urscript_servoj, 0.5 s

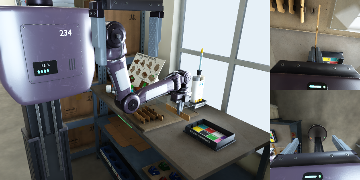R joints 164 -5 -137 89 -30 74 -166, 442 27 541, 0 0 -100, 0 -100 0, 110. L joints 1 12 85 90 2 -103 85, 106 664 94, 0 -1 -100, 15 99 -1, 2. Torso joints 814. Base. Camera 730 -206 608, -71 61 -35, 65 76 1
servoj([2.8618, -0.0792, -2.3946, 1.5485, -0.5152, 1.2993, -2.9007]) # right
rq_move(0) # right
servoj([0.0107, 0.2167, 1.4771, 1.5699, 0.0397, -1.7917, 1.4771]) # left
rq_move(250) # left
set_torso([0.814])
set_base([0.000, 0.000, 0.0000])

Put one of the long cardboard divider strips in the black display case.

servoj([2.8637, -0.0771, -2.3935, 1.5518, -0.5155, 1.2986, -2.9002]) # right
servoj([0.1218, 0.3812, 1.2164, 1.3346, 0.1340, -1.7317, 1.6456]) # left
rq_move(254) # left
set_base([0.000, 0.000, 0.0005])
